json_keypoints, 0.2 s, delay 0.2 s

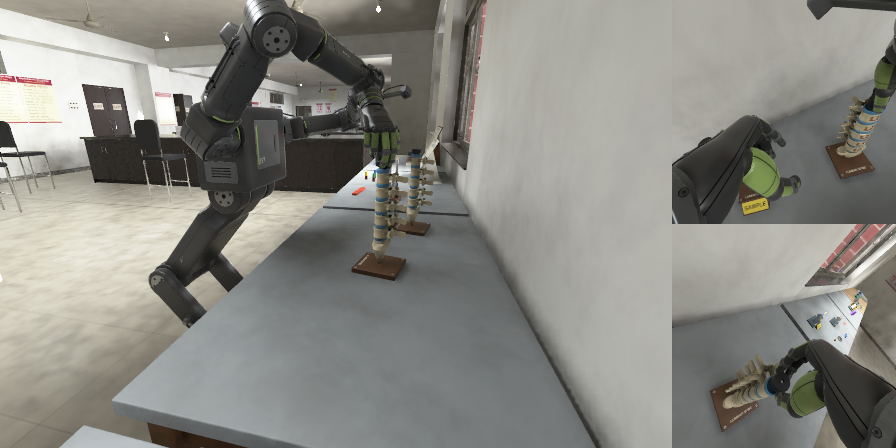R 479 -138 290, 0 1 -100, 42 -91 -1, 20, tips 9 30 123, 24 66 125, 7 65 124, -10 42 56, -22 41 51. L 456 75 290, -3 -41 -91, -100 7 0, 32, tips 15 -14 124, 15 -79 125, 7 -44 74, -10 -40 66, -22 -40 59. Base. Camera 565 -941 391, -24 92 -31, 97 25 -1
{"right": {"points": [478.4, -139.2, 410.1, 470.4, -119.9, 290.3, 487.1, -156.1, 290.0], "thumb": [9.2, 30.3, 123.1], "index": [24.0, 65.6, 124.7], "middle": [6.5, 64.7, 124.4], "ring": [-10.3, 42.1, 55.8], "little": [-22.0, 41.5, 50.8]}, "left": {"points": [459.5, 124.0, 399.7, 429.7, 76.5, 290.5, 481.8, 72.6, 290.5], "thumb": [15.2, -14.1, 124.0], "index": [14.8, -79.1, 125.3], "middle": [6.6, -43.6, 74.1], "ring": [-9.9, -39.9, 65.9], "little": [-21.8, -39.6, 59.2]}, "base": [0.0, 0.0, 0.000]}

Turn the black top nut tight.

{"right": {"points": [478.8, -138.0, 410.0, 477.5, -125.7, 290.0, 479.9, -150.8, 290.0], "thumb": [23.2, 56.3, 113.0], "index": [21.6, 53.3, 120.8], "middle": [6.0, 52.5, 119.2], "ring": [-10.6, 42.4, 55.6], "little": [-21.7, 41.4, 50.7]}, "left": {"points": [459.7, 123.5, 399.8, 429.7, 76.1, 290.5, 482.2, 72.2, 290.5], "thumb": [15.2, -13.8, 124.6], "index": [14.8, -79.2, 125.3], "middle": [6.7, -43.6, 74.3], "ring": [-9.9, -40.3, 65.6], "little": [-21.7, -39.6, 59.2]}, "base": [0.0, -0.2, 0.000]}
